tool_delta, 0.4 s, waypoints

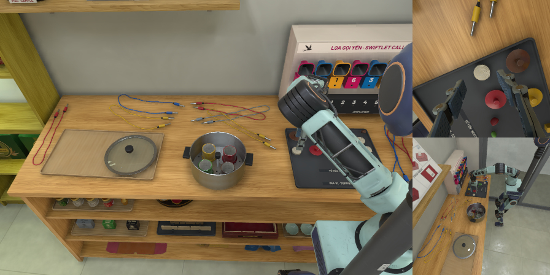R 360 921 836, 1 100 1, 18 -1 98, 62. Base. Camera 1006, -2 73 68, 100 3 0

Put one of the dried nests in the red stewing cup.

R498500560500500500489
